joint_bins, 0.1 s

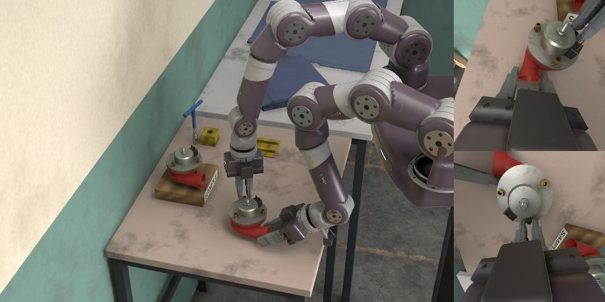R joints -12 56 20 86 2 17 -89, 461 -105 82, 0 1 -100, 99 15 0, 13. L joints -34 79 25 101 10 -77 5, 408 2 27, 74 -29 -61, -37 -93 0, 46. Torso joints 841. Base. Camera 506 1338 1269, 0 -81 -59, -100 2 -3

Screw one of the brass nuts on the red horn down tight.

128 129 128 125 129 131 81 36 128 128 128 128 128 128 128 103 128 128 128 128
